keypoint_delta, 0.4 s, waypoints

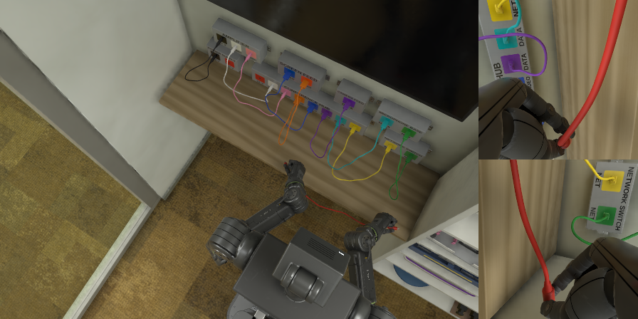R 425 1552 289, 75 64 -17, 22 -1 97, 0, tips 13 30 104, 14 48 106, 5 37 57, -8 34 51, -18 34 46. L 69 1552 521, -53 63 56, -73 0 -69, 0, tips 3 -36 103, 19 -43 106, 5 -37 56, -8 -34 50, -18 -33 46. Base. Camera 2504, -7 94 34, 100 7 0

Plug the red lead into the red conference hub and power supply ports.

R455488452518488540510488532t502515494i502485494m500500497r500501497l500501498 L521490427535488543541488533t511485495i497517492m500500498r500499499l500499499 B500501500
